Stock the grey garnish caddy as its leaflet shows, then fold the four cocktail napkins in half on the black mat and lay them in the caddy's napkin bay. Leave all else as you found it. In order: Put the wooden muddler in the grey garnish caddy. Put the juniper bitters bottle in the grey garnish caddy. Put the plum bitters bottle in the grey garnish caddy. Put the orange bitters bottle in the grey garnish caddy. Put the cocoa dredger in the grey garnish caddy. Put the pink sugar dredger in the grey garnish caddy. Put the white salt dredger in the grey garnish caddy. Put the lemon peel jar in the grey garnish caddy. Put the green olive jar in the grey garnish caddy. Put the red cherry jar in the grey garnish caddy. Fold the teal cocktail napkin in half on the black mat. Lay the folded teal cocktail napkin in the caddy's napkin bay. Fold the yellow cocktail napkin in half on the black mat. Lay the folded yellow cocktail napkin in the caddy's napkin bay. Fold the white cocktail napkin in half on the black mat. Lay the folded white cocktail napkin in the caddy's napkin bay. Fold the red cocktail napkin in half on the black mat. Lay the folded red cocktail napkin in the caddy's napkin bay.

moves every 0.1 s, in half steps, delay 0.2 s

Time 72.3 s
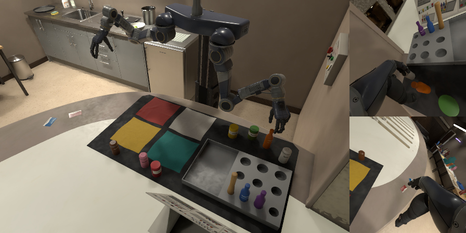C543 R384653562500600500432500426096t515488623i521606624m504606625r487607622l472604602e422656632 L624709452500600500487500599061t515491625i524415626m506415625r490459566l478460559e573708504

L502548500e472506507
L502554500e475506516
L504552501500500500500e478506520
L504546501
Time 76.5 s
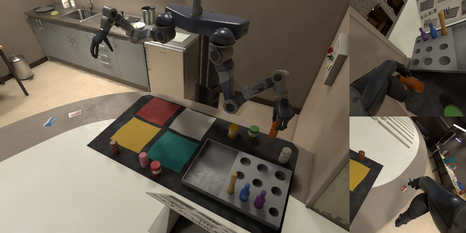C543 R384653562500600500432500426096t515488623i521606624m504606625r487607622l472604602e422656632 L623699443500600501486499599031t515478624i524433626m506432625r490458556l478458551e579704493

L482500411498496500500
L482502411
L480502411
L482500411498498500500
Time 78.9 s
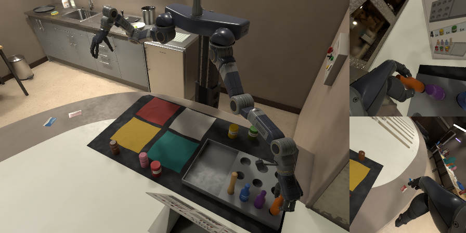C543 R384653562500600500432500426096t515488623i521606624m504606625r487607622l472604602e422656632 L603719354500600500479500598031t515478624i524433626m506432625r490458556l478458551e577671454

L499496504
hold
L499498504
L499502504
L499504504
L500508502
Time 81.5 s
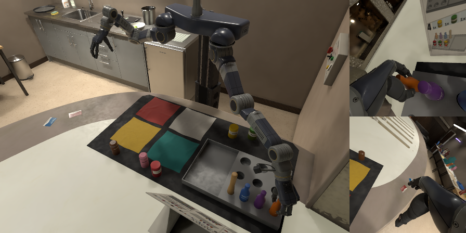C543 R384653562500600500432500426096t515488623i521606624m504606625r487607622l472604602e422656632 L603728354500600500478500598031t515478624i524433626m505433625r490457556l478458551e577671454

hold
Lt501483496i499510497m500507498
L499500504t501493499i500504499m500503499
Lt501500500i500499500m499500500
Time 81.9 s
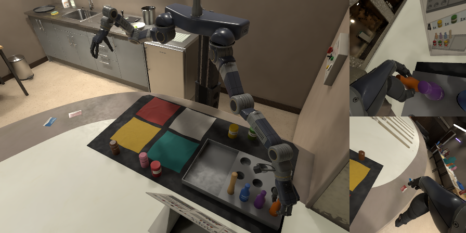C543 R384653562500600500432500426096t515488623i521606624m504606625r487607622l472604602e422656632 L603728354500600500479500598031t515478624i524433626m506433625r490457556l478458551e577671454

Lt501502500i499498500m500498500
Lt500503500i499497500m500497500
Lt500504500i500496500m500496500
Lt500509500i500488500m500489500r500501504l501502502
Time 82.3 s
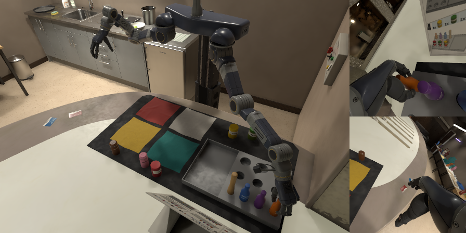C543 R384653562500600500432500426096t515488623i521606624m504606625r487607622l472604602e422656632 L603728354500600500478500598035t515481624i524431626m505431625r490457556l478458551e577672455

Lt500510500i500486500m500486500l501503503
Lt500506500m501490500r500502507l500501505
Li500496499l500500503
Lr500499503l501500502
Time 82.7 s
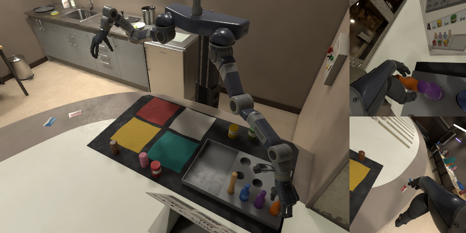C543 R384653562500600500432500426096t515488623i521606624m504606625r487607622l472604602e422656632 L603728354500600500479500598059t515490624i524416626m506417625r490459560l478461554e577672455

Lr500500502l501500502
Lr500500502
Ll500500502
Lr500501501l500500502
Lr500501501
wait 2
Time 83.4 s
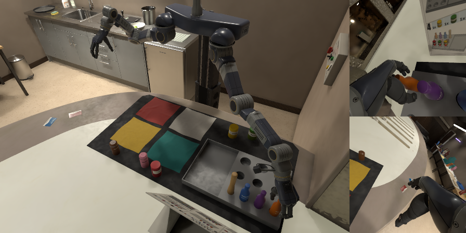C543 R384653562500600500432500426096t515488623i521606624m504606625r487607622l472604602e422656632 L603728354500600500478500598060t515491624i524415625m506416625r490460566l478461559e577672455

L499496504
hold
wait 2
L502480502t500503500i500497500m500496500
L502460502
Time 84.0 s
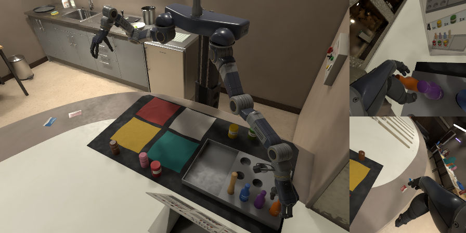C543 R384653562500600500432500426096t515488623i521606624m504606625r487607622l472604602e422656632 L603727354500600500479500598060t515491624i524415625m506416625r490460566l478461559e577672455

L502438502
L502420502
L502404502
L497398504
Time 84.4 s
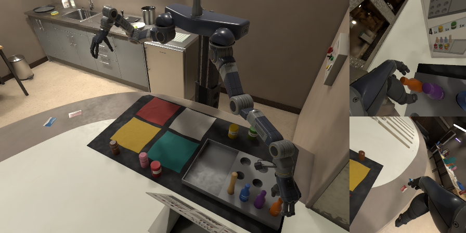C543 R384653562500600500432500426096t515488623i521606624m504606625r487607622l472604602e422656632 L603720354500600500478500598066t515493624i524413625m506412625r490460566l478461559e577672455

L482404511500504500500
L459422521502508500500
L435454534502512500500
L414484545500516500500
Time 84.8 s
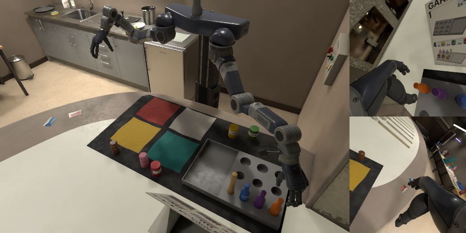C543 R384653562500600500432500426096t515488623i521606624m504606625r487607622l472604602e422656632 L602699355500600499479501598066t515493624i524413625m506412625r490460566l478461559e577669453

L405500549500520500500
L405500549502520500500
L405500549502518500500
L405500549502518502500
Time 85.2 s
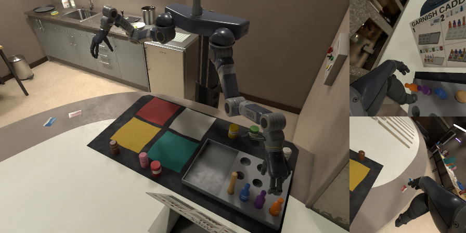C543 R384653562500600500432500426096t515488623i521606624m504606625r487607622l472604602e422656632 L584693363500600499491501600066t515493624i524413625m506412625r490460566l478461559e570678457

L405500549502518502500
L405500549502518500500
L406502547502518500500
L406504547502518500500
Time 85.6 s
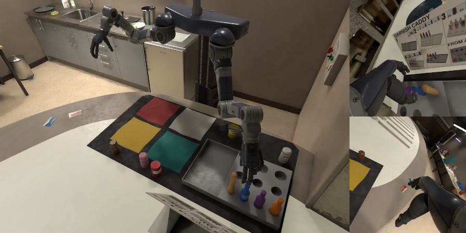C543 R384653562500600500432500426096t515488623i521606624m504606625r487607622l472604602e422656632 L564693374500600499504501600066t515493624i524413625m506412625r490460566l478461559e563687462

L406506547502518500500
L406506545500518500500
L406508543500520502500e480514519
L406510543502522502500
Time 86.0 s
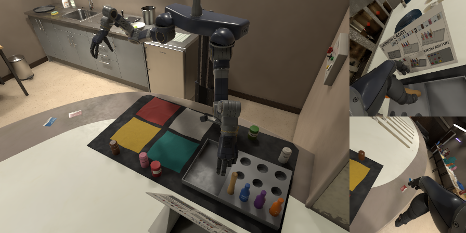C543 R384653562500600500432500426096t515488623i521606624m504606625r487607622l472604602e422656632 L540694385501600500519500598066t515493624i524413625m506412625r490460566l478461559e555693469

L406510543502520500500
L406510543500518500500
L406512543500518500500
L406512543500518502500
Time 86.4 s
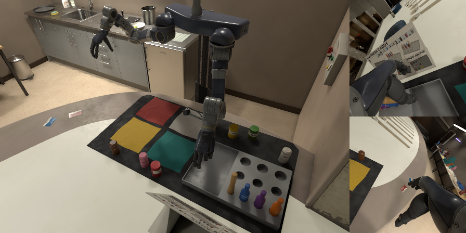C543 R384653562500600500432500426096t515488623i521606624m504606625r487607622l472604602e422656632 L522696393500600500532500595066t515493624i524413625m506412625r490460566l478461559e552695472

L407512541500520502500
L407512541502520500500
L408512544502518500500
L408510544500518502500
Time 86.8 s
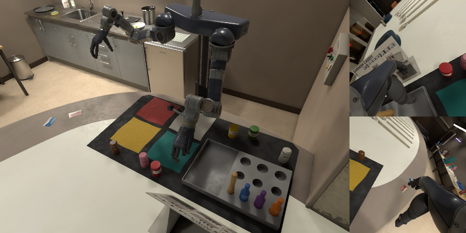C543 R384653562500600500432500426096t515488623i521606624m504606625r487607622l472604602e422656632 L498699404500600500547500588066t515493624i524413625m506412625r490460566l478461559e544696475

L406512543500518502500
L407512541500518500500
L409510542500518500500
L409510542500518502500
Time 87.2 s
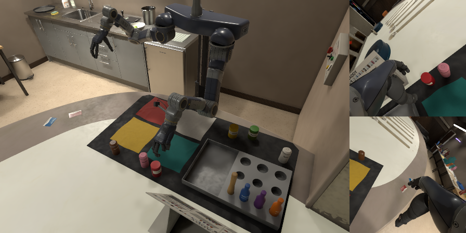C543 R384653562500600500432500426096t515488623i521606624m504606625r487607622l472604602e422656632 L477702413500600500559500581066t515493624i524413625m506412625r490460566l478461559e538695477

L407512541500520502500
L406510543500520502500
L408510544500518502500e462478495
L409510542500518502500
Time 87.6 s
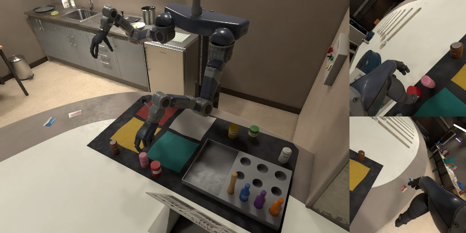C543 R384653562500600500432500426096t515488623i521606624m504606625r487607622l472604602e422656632 L458704421501600500568499573066t515493624i524413625m506412625r490460566l478461559e532693477

L409512542500518500500
L408512544500518500500
L409510542500518502500
L409510542500518502500
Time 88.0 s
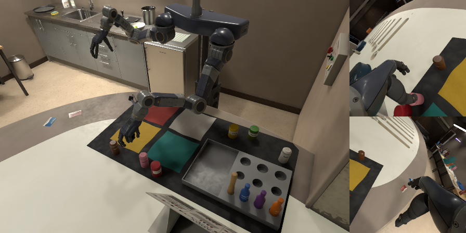C543 R384653562500600500432500426096t515488623i521606624m504606625r487607622l472604602e423656632 L437707431501600500578499563066t515493624i524413625m506412625r490460566l478461559e522688476

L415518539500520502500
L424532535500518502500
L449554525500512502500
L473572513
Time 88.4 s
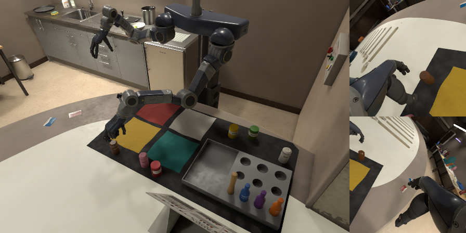C543 R384653562500600500432500426096t515488623i521606624m504606625r487607622l472604602e422656632 L417710440501600500586499551066t515493624i524413625m506412625r490460566l478461559e510679478

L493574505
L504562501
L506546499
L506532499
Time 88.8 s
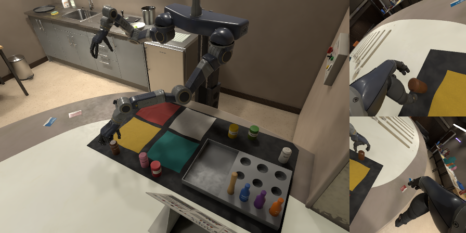C543 R384653562500600500432500426096t515488623i521606624m504606625r487607622l472604602e422656632 L408726444501600500589499546066t515493624i524413625m506412625r490460566l478461559e506677482

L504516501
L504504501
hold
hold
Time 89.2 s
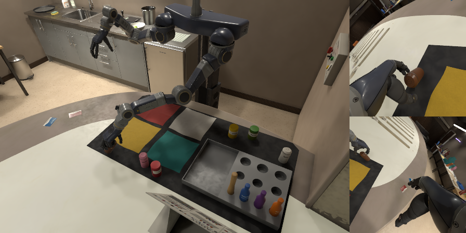C543 R384653562500600500432500426096t515488623i521606624m504606625r487607622l472604602e422656632 L409732444501600500589499546067t515494624i524412625m506412625r490460566l478461559e505677482

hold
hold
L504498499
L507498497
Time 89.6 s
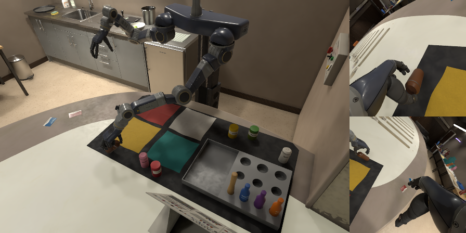C543 R384653562500600500432500426096t515488623i521606624m504606625r487607622l472604602e422656632 L409732444501600500589499546067t515494624i524412625m506412625r490460566l478461559e505677482

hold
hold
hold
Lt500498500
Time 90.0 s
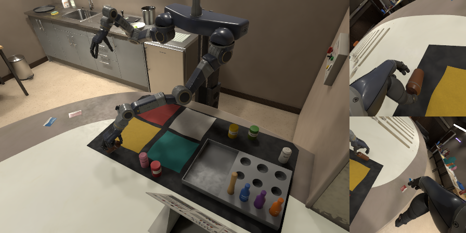C543 R384653562500600500432500426096t515488623i521606624m504606625r487607622l472604602e422656632 L409732443501600500589499546068t515495624i524412625m506412625r490460566l478461559e506677482

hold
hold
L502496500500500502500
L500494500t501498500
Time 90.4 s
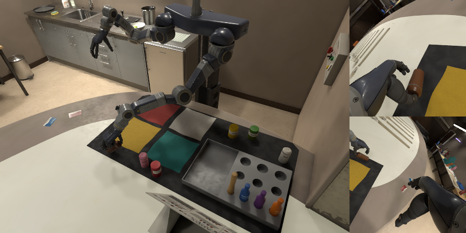C543 R384653562500600500432500426096t515488623i521606624m504606625r487607622l472604602e422656632 L409732443501600500589499546067t515494624i524412625m506412625r490460566l478461559e506677482

L500492500499500504500
L498490502497500506500
L498490500497498506500
L496488499497500506500
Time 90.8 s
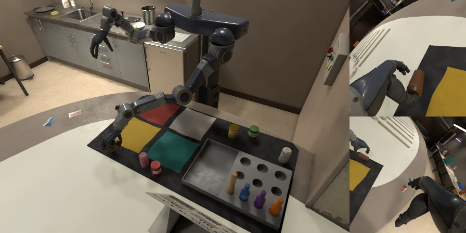C543 R384653562500600500432500426096t515488623i521606624m504606625r487607622l472604602e422656632 L408731443498600500589502546067t515494624i524412625m506412625r490460566l478461559e506678482

L494488499497500506500
L494488499497500506500
L494488501497500507500
L494488501497500507500
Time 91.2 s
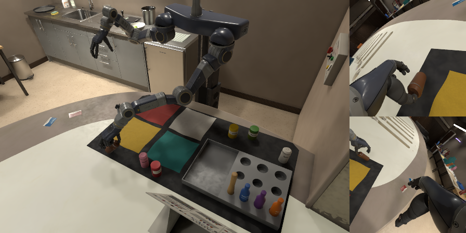C543 R384653562500600500432500426096t515488623i521606624m504606625r487607622l472604602e422656632 L406729443495600497588506546067t515494624i524412625m506412625r490460566l478461559e506678482

L494488499497500507500
L492486499497500507500
L494488499497500507500
L492488500497500507500
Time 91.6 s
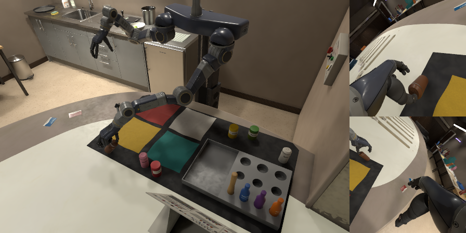C543 R384653562500600500432500426096t515488623i521606624m504606625r487607622l472604602e422656632 L404726443490599495588511546066t515493624i524412625m506412625r490460566l478461559e507679483

L494490499497500507500t500501500
L494490501495500507500
L494492499495500507500
L492490500497500507500
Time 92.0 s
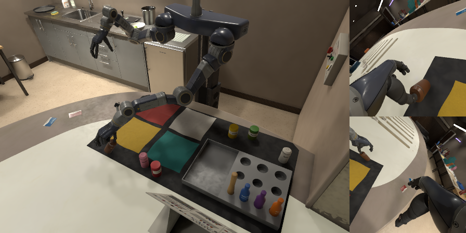C543 R384653562500600500432500426096t515488623i521606624m504606625r487607622l472604602e422656632 L401724442485599492587517546066t515493624i524412625m506412625r490460566l478461559e507679483

L492490499497500507500
L492490499496500509500
L494492501496500509500
L494494501496500509500
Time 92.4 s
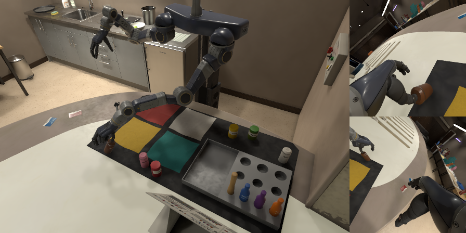C543 R384653562500600500432500426096t515488623i521606624m504606625r487607622l472604602e422656632 L399722442480597489586523545067t515494624i524412625m506412625r490460566l478461559e507679483

L492494500495500507500
L492494499495500507500
L492494499496500509500
L492496500496500509500
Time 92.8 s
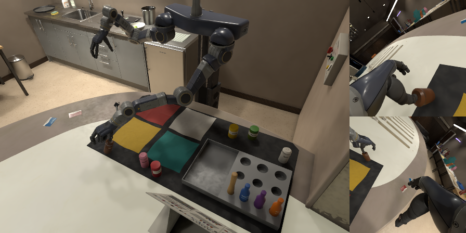C543 R384653562500600500432500426096t515488623i521606624m504606625r487607622l472604602e422656632 L396721442474595486585530544067t515494624i524412625m506412625r490460566l478461559e507680484

L492494500496500509500
L492494500494500509500
L494494501494500509500
L494494499497500507500
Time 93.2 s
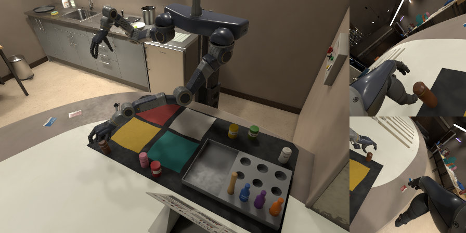C543 R384653562500600500432500426096t515488623i521606624m504606625r487607622l472604602e422656632 L393720441467593483582537543067t515494624i524412625m506412625r490460566l478461559e507680485

L494496499497500506500
L496496499497500506500
hold
hold
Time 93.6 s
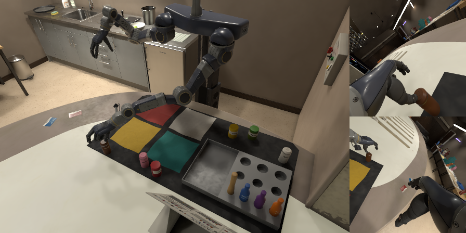C543 R384653562500600500432500426096t515488623i521606624m504606625r487607622l472604602e422656632 L391719441463591480580542542067t515494624i524412625m506412625r490460566l478461559e506680485

hold
L507488503t500503500i500498500m500498500
L509480504
L509482504503500496500t500502500
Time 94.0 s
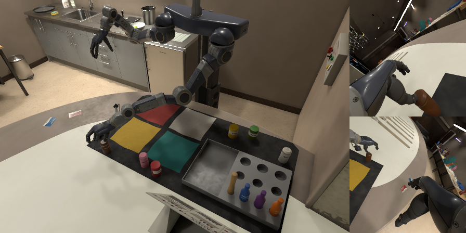C543 R384653562500600500432500426096t515488623i521606624m504606625r487607622l472604602e422656632 L390719441461590480580544542067t515494624i524412625m506412625r490460566l478461559e506680485

L511490506506500491500
L511494506507500487500
L511498506507502487500
L511502508507502487500
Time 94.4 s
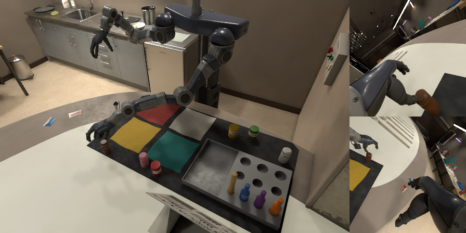C543 R384653562500600500432500426096t515488623i521606624m504606625r487607622l472604602e422656632 L392716442464592482581540543071t515496624i524411625m506410625r490460566l478461559e507681485

L513504508507502487500
L511504508507502487500
L511508506507500487500
L509518504506500491500
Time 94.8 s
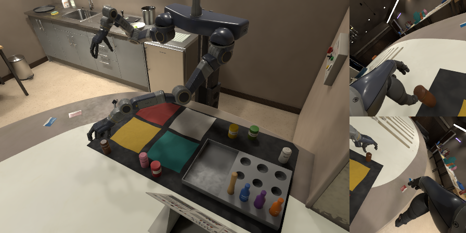C543 R384653562500600500432500426096t515488623i521606624m504606625r487607622l472604602e422656632 L394717444474596486585530543071t515496624i524410625m506410625r490460566l478461559e505678484

L507528503
L506534503
L506534503
L504532501
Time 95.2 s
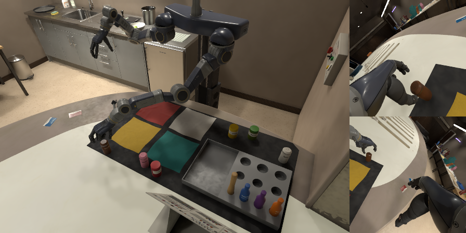C543 R384653562500600500432500426096t515488623i521606624m504606625r487607622l472604602e422656632 L395723445480598490587522544071t515496624i524410625m506410625r490460566l478461559e503676485

L504532501
L504524501
L506518501
hold
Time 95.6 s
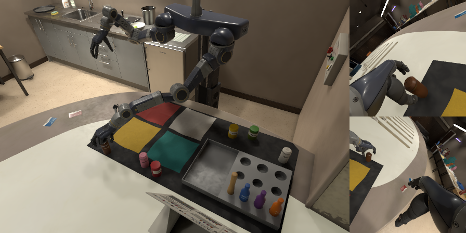C543 R384653562500600500432500426096t515488623i521606624m504606625r487607622l472604602e422656632 L395730445480598490587522544071t515496624i524410625m506410625r490460566l478461559e502675486

hold
hold
hold
L504498501t500494500i500506500m500505500
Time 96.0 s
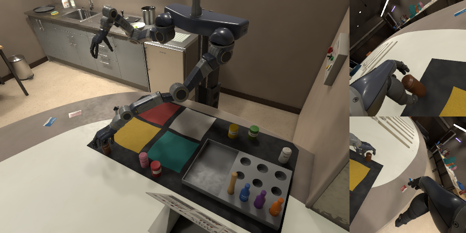C543 R384653562500600500432500426096t515488623i521606624m504606625r487607622l472604602e422656632 L395732445480597490587522544071t515496624i524410625m506410625r490460566l478461559e502675486

hold
Lt500494500i500506500m500505500
Lt500495500i500506500m500505500
Lt500495500i500505500m500505500
Lt500496500i500505500m500505500
